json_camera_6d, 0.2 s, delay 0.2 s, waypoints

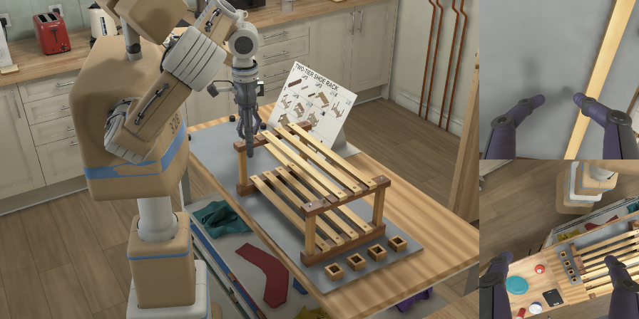R 20 -58 1291, 5 85 53, -5 -53 85, 126, tips 0 -74 146, 0 74 147. L 40 -103 2194, 5 85 53, 77 -37 52, 39, tips 0 28 147, 0 -28 147. Base. Camera 1161, -5 -85 -53
{"right": {"position": [0.020, -0.058, 1.291], "rotation": [-0.997, 0.068, -0.019, -0.052, -0.527, 0.848], "gripper": 0.126, "thumb": [0.000, -0.074, 0.146], "index": [0.000, 0.074, 0.147]}, "left": {"position": [0.040, -0.103, 2.194], "rotation": [-0.637, -0.381, 0.670, 0.769, -0.366, 0.523], "gripper": 0.039, "thumb": [0.000, 0.028, 0.147], "index": [0.000, -0.028, 0.147]}, "base": [0.000, 0.000, 0.000]}

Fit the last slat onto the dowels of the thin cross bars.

{"right": {"position": [0.021, -0.055, 1.288], "rotation": [-0.997, 0.069, -0.018, -0.052, -0.528, 0.848], "gripper": 0.126, "thumb": [0.000, -0.074, 0.146], "index": [0.000, 0.074, 0.147]}, "left": {"position": [0.041, -0.102, 2.191], "rotation": [-0.626, -0.387, 0.677, 0.779, -0.362, 0.512], "gripper": 0.039, "thumb": [0.000, 0.028, 0.146], "index": [0.000, -0.028, 0.147]}, "base": [-0.019, 0.026, -0.055]}
